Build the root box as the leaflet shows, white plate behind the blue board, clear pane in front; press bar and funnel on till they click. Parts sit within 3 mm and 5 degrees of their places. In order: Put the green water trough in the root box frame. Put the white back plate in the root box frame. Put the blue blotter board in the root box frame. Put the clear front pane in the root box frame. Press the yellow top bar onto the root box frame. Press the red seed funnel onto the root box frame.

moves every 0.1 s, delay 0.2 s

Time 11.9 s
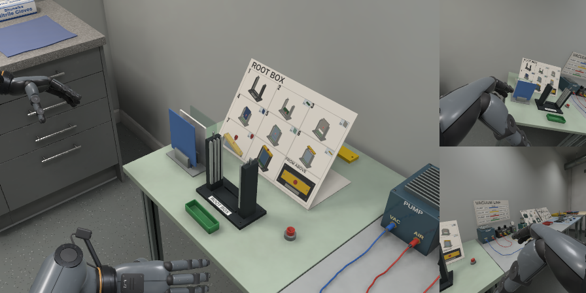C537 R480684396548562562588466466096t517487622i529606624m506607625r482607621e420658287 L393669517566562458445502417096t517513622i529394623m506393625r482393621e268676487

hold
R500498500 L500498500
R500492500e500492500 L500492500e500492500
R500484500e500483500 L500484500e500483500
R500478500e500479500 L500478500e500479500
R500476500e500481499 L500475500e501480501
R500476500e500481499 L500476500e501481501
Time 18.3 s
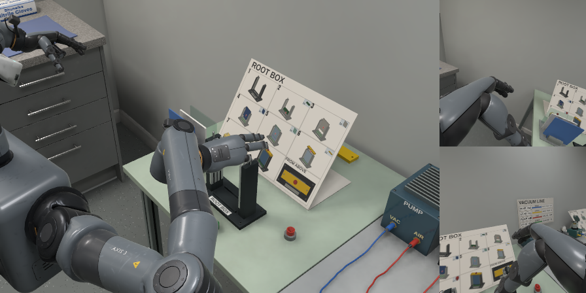C537 R513670477526562574594466495096t517487622i529606623m506607625r487540567e487643351 L392655565576562480473502404096t517513622i529394623m506393625r487460567e282661496

L499499497 B514500511
R499498496 L500498497
hold
hold
hold
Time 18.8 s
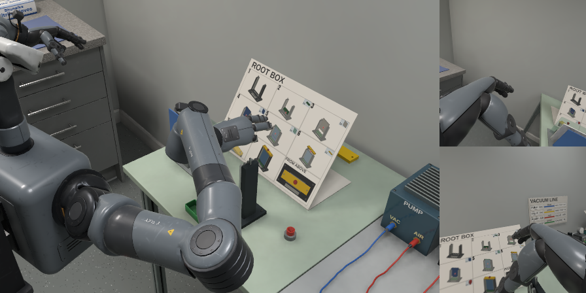C537 R516670492522562575594466500096t517487622i529606623m506607625r487540567e499643368 L390655573577562484478502402096t517513622i529394623m506393625r487460567e285661499

hold
hold
hold
hold
L500500500
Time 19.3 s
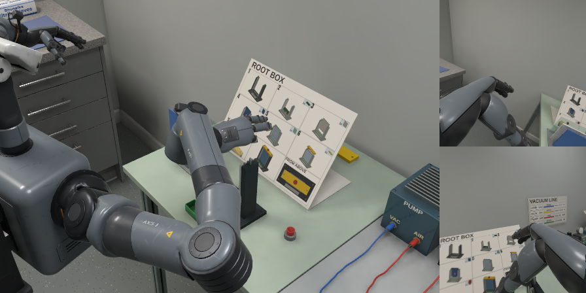C537 R516669491522562575594466500096t517487622i529606623m506607625r487540567e499643368 L390655573577562484478502402096t517513622i529394623m506393625r487460567e285661500

hold
R497504502498500501500t500505502i499495501m500494500 L501505504502500499500t500495502i499505501m500506500
R490510503495501503500t500511502i499489501m500489500 L502513508505501497500t500489502i499511501m500511500
R481518506492502505500t500511502i499488501m500488500 L505524515508502495500t500489502i499512501m500512500
R474526510488502507500t500511500i499488500m500488500 L509534521512503493500t500489500i499512500m500512500
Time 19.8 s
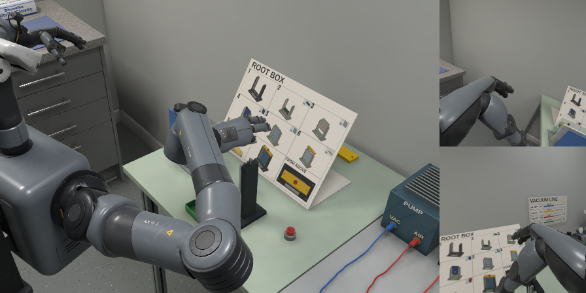C537 R514671491521564574595467501096t517490623i529602625m506603625r487540567e499643369 L390656574578561486478505402096t517510623i529398625m506397625r487460567e285661499

R472533512485502507500t500510500i499489500m500488500 L514540522514505493500t500490500i499511500m500512500
R473538512484501506500t500509500i499489500m500488500 L520540519516506495500t500491500i499511500m500512500
R479542510485497503500t500509500i500496500m500495500 L526536513516506497500t500489500i499511500m500512500
R486545508486493499500t500503500i500497500m500496500 L532532504516507500500t500490500i499511500m500512500
R495544505488491496500t500502500 L538525494515509504500t500491500i499512500m500512500
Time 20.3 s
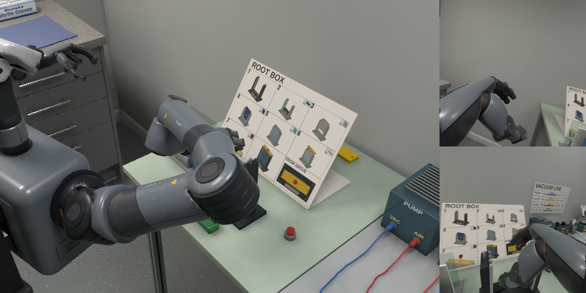C537 R500688496515582555598479505060t517507624i527583625m506584625r487540567e502627389 L398675584583555493472531409059t517493624i527417625m506417625r487460567e286662502

R502540503490489493500t500499500i500499500m500499500 L543518487513509506500t500491500i499513500m500512500
R504537500491487493500t500508499i500496499m500496499r500500498 L546512481512509508500t500490500i499508500m500511500
R503533497491486495500t500500499i500499500m500499500r500500499 L547506477511508511500t500490500i499506500m500505500
R499526493490486499500t500504500i500498500m500498500 L547501474509507512500t500495500
R494518489489488503500t500499500i500501500m500501500r500500501 L547497473508507512500t501489497i499508498m500507498r500500499
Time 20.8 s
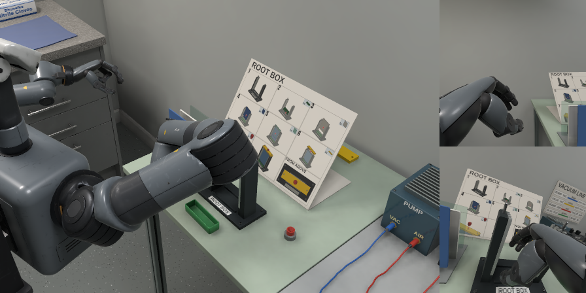C537 R499711498514591540592473529050t517513624i527580624m506580624r487540566e503623408 L420687578576565495454548425026t517478624i525435625m506435625r487460567e294673516

R490510486489490506500i500501500m500501500 L546494473506507512500t500498500i500501500m500502500r500500499
R486503485489492509500 L545491474504506512500t500496499i500502499m500501499
R484499485488493511500 L545487475502505513500t501486496i500505498m500505498r500500498
R483498485488493511500 L545484475501504513500t500499500i500499500m500499500r500500501
R486498487490495510500 L544481476500503512500t500495499i500502500m500503500r500500499
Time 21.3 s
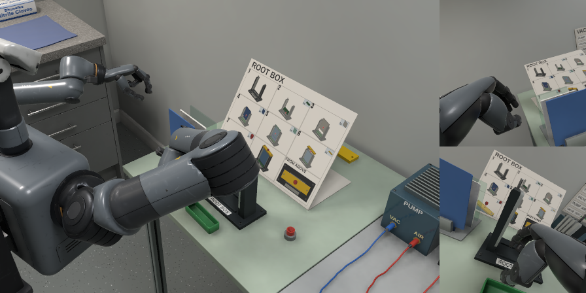C537 R494719491498598522586490551051t517513623i527581625m506581624r487540567e503624402 L445685564558581494434543438013t517469623i525440624m506439624r487460566e311676534

R490498491493496508500 L543477476498502512500t499507502i500495501m500496501r500500501
R494498495496497505500 L540475477496501512500m500497501r500500501
L538473478495500512500
R499500499 L532475481495500510500
L523481487496500507500
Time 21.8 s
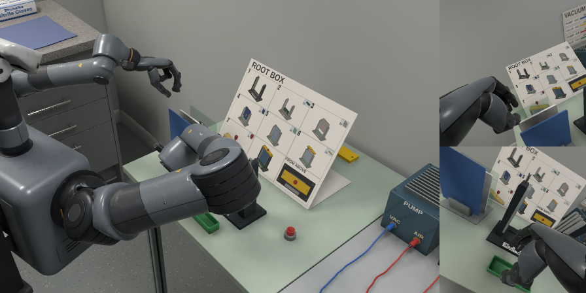C537 R487718485484598508581509558052t517513623i527581625m506581624r487540567e503626394 L467675550537592489423523440013t517468623i525438624m506438624r487460566e343672551

L513488493497499504500
L504495497
hold
hold
hold
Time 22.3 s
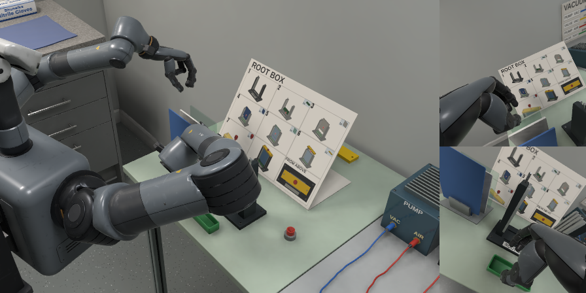C537 R487718485484598507581509558052t517513623i527581625m506581624r487540567e503626393 L476668545527595484422512438015t517469623i525437624m506438624r487460567e362665553

hold
R497507497502499500500
R495514495503499499500
R495518496503499499500e503502507
R496519498
R499517499
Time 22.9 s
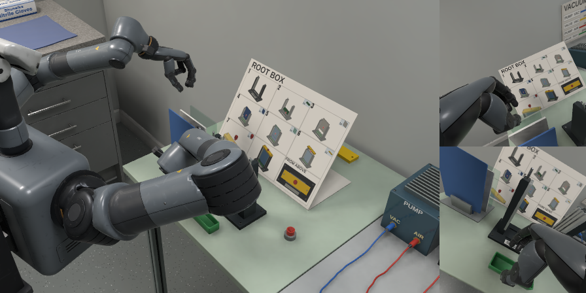C537 R486721484484598510581507559052t517513623i527581625m506581624r487540567e503627394 L476668545528595484422512438015t517469623i525437624m506438624r487460567e361665553

R500514500501500500500
R500508500
hold
hold
hold
